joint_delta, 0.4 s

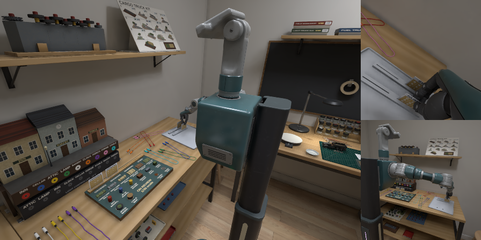R joints 61 75 -84 65 95 -29 -4, 547 -568 67, 0 0 -100, 99 -14 0, 0, tips 15 39 124, 24 51 126, 6 52 125, -10 40 62, -21 40 56. Torso joints 744. Base. Camera -114 581 680, 48 -78 -40, -85 -53 2

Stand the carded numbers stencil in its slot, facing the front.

R519517509523480473517500t500507498i499496498m500497499r500500497l500501498 B500500500
